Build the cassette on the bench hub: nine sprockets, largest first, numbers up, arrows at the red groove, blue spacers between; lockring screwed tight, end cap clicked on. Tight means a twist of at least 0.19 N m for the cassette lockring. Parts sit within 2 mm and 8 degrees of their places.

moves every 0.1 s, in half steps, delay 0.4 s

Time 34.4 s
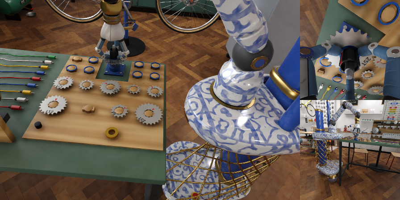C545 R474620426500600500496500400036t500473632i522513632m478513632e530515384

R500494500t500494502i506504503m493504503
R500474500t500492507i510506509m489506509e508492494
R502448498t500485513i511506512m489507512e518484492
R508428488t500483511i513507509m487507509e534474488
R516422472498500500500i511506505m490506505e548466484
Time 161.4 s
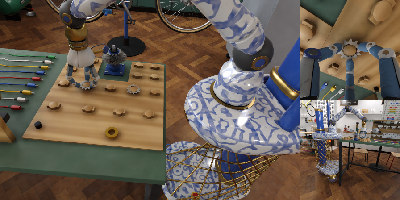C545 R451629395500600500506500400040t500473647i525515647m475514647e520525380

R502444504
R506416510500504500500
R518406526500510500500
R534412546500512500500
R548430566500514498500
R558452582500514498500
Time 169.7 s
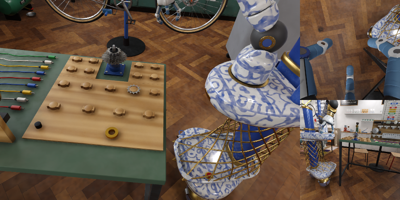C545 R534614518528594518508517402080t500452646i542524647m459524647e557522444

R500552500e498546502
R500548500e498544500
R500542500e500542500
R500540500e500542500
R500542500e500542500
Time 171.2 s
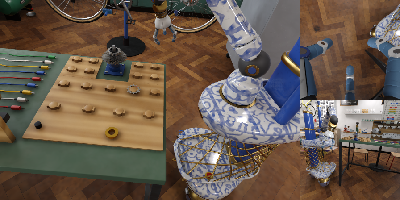C545 R534645518528594518508517402080t500452646i542524647m459524647e557552444

R500542500e500542500
R500540500e500540500
R500532500e502538498
R500522500e504532498
R500512500
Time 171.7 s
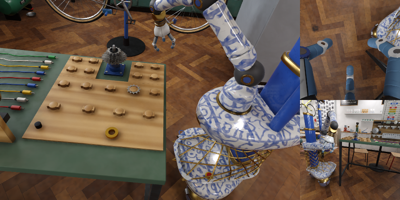C545 R534656518528594518508517402080t500452646i542524647m459524647e557563444

hold
R500500500
hold
hold
Rt500499500m499500500
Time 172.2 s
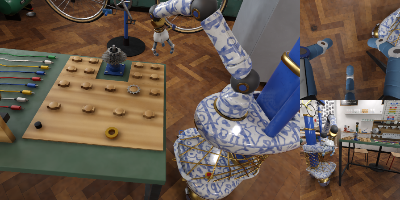C545 R534663518528594518508517402080t500452646i542524647m459524647e557572444

Rt500493502i506503502m494503502
Rt500483503i516509502m484509502
Rt500473501i523513501m477513501
Rt500477499i522513498m477513498
Rt500486498
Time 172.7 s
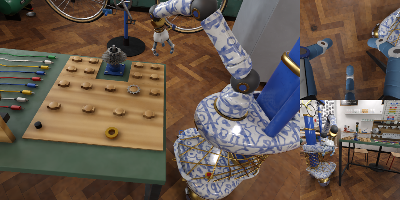C545 R534664518528594518508517402081t500452647i542524647m458524647e557572444

Rt500491498i507504498m493504498
hold
Rt500497499
R502504496t500509500i496498500m503498500
R510518490498502504500t500513500i491495500m508495500
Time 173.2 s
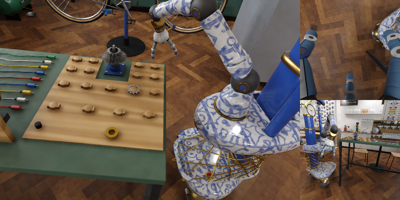C545 R534664518528594518508517402142t500421648i569540647m430540647e557572444

R518536480496502506500t500512500i490494500m510494500
R528558468494504508500t500508500i490495500m510495500
R536576458494504510500t500506500i490495500m510495500
R544586452494504510500t500505500i490495500m510495500
R546590448494504512500t500505500i491494500m509494500
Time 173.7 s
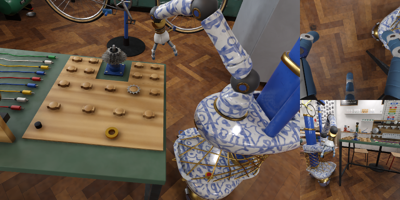C545 R536666517527595517507516402131t500428647i564537647m435537647e557571444

R546594446494506512500t500506500i491494500m509494500
R546594448492506512500t500507500i490494500m510494500
R546594448492504512500t500508500i490494500m510495500
R548592448494504512500t500508499i490494495m510494496e508522542
R546592446494504512500t500508500i490494491m510494492e512530552
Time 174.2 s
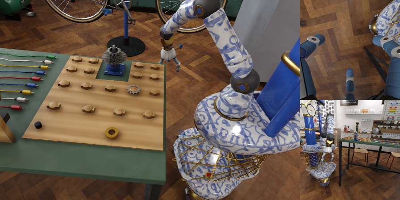C545 R546688505519598511502511401102t500438647i549529647m450529647e560570445

R546592448494506512500t500508500i490494487m510494488e524538570
R546592448494506512500t500510497i496498494m504498494
R546592448494504512500t500512491i496498494m504498494
R544594448494502510500t500512488i498499497
R542594448496502510500t500510492i498499499m501499499
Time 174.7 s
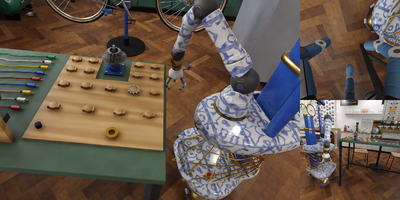C545 R558714491509599505497505400068t500450647i533519640m466519641e561575455

R542596446t500505501i495497498m505497498
R540596446t500497503i500500499m501500499
R538596444t500500498i501501500m500500499
R536594446t500500497
R532590448500502500500t500502497
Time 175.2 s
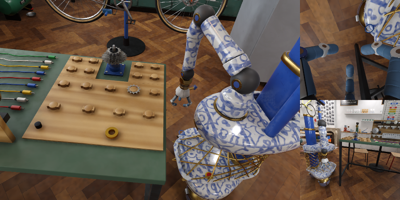C545 R569739477501600500493500400048t500468635i527516633m472516634e568592476

R528580454t500501498
R520560466t500501498
R514540478
R506518490t500500499
R502504496
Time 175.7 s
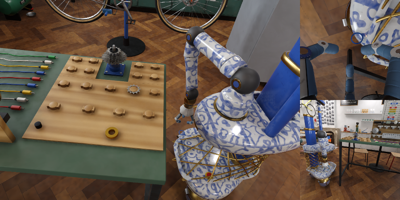C545 R579764462500600500493500400048t500468635i527516633m473516633e567621485

hold
hold
R496514498500492500500
R494530496500484500500
R492542496500484500500e478540482
R492544496500486500500e478542480
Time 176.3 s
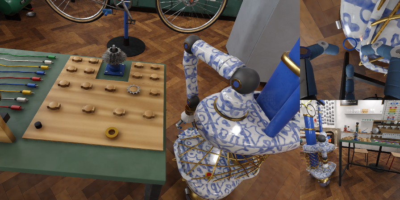C545 R581771458500600500493500400047t500468633i527516633m473516633e566633485

R494544496e486542484
R498540498
R498528500
R498516500
hold
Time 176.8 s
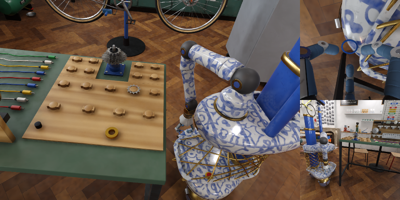C545 R579779457500600500504500400047t500468633i527516633m473516633e562641482

R500502500
hold
hold
hold
hold
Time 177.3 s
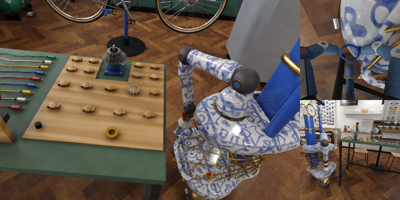C545 R579786457500600500505500400047t500468633i527516633m473516633e562647480

hold
Re516502510
hold
R500502500
hold
Re516502510
Re536502522
Re544502526
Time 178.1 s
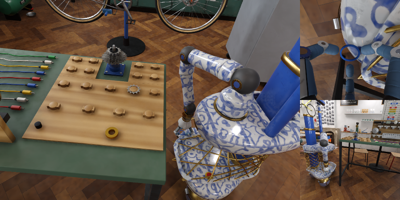C545 R579786457500600500505500400047t500468633i527516633m473516633e564647481

Re538504520
hold
hold
hold
hold
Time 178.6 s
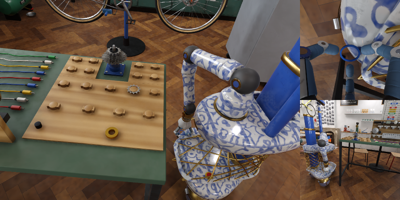C545 R579786457500600500505500400047t500468633i527516633m473516633e570647485

hold
R500500500
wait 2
R500486502
R498468504500498500500e486468500
R488454512500494502500e462446490
R476448520500490500500e450438480
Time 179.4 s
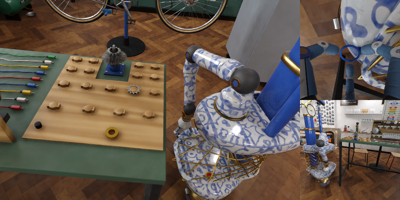C545 R579787457500600500505500400047t500468633i527516633m473516633e572648486

R474456522500488500500e454444478
R478470518500488500500e466458482
R486484510e480478488
R496494504
hold
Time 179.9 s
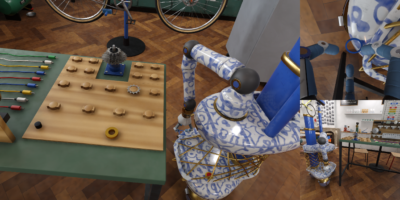C545 R576778460500600500509500400047t500468633i527516633m473516633e566638484

hold
hold
Rt500495505i505503505m495503505
Rt500480513i519511513m481511513
Rt500462514i529517514m471517514
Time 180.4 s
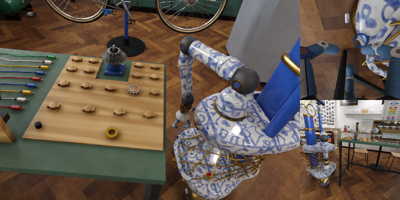C545 R573774462500600500514500401047t500468633i527516633m473516633e561633481

Rt500461508i533519508m467519508
hold
Rt500487498
Rt500494499i507504499m493504499
Rm495503499
hold
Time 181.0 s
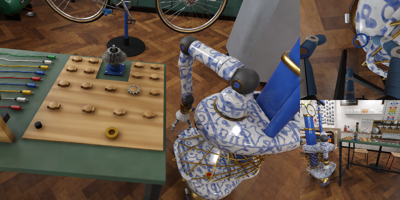C545 R573774462500600500514500401115t500432648i556533648m444532648e561633481

R500500500500504500500t500506500i497498500m503499500
R502500500498526500500t500513500i492495500m508495500e502498502
R502500498498550500500i491494500m510494500
R502498498498564500500t500509499i491495499m509495499
R504498498496572500500t500505499i491495499m509495499e552502532
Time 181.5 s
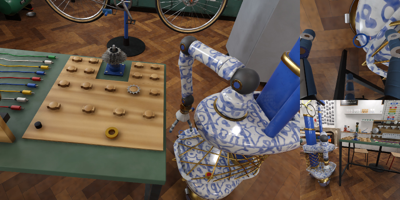C545 R573774462500600500514500401142t500418647i571541647m429541647e561633481

R504500498494576502500t500504500i491495500m509495500
R504500498496580502500t500505500i490494500m510494500
R502498500496586502500t500506500i490494500m511494500e572510532
R504498498496590504500t500508500i490494500m510494500
R504500498496592506500t500508500i490494500m510494500e600522532
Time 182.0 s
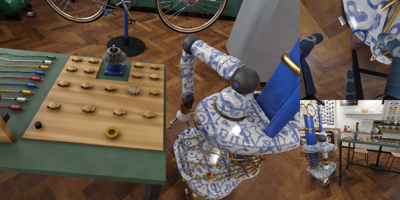C545 R574774462499600498470498405116t500434647i557533647m443533647e567633485

R504500498496594506500t500508500i490494500m510494500e608528526
R504500498498598506500t500508500i490494500m510494500e616536518
R504500496500602506500t500508500i489494500m510494500e622546508
R504500498500604506500t500510500i489494500m510494500e624556496
R504500498500604506500t500512500i489494500m511494500e622562484
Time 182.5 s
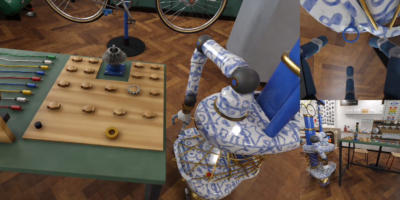C545 R575774461495600497410494456087t500444647i543524647m458524647e587636494

R504502498502606506500t500512500i490494500m510494500
R504502496504608506500t500512500i495497500m505497500e602578458
R502502498506608504500t500512500i496498500m504498500
R502502496506608502500t500504500i498499499m502499499e530556470
R502504496506608502500t500503499i493496498m507496498e480528494
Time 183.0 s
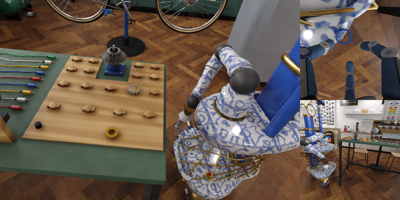C545 R576774460491599504412490547053t500458647i527515647m473515647e618649495

R500504496506608502500t500503500i499500500m501500500e454510508
R500502496506606500500t500502500i499500500m501500500e442502512
R500502496506606498500t500505498i496498498m504498498e436496514
R500502496504604498500t500503500i502501500m498501500e432486516
R500502498504602498500t500502499i498499499m502499499e434478516
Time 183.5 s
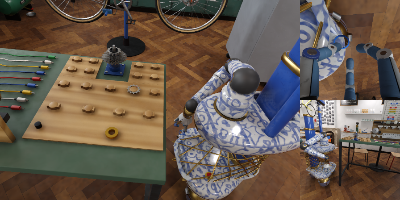C545 R576774460498599515492485598033t500472646i519511646m481511646e631664487

R500502500502600496500t500504499i495497498m505497498e448478512
R500504500502598496500t500499501i501500501m499500501e464484508
R500504500500594496500t500502500i498499500m501499500e488494502
R500502500500590496500t500499501i505503502m495503502e500494502
R500502500498586496500
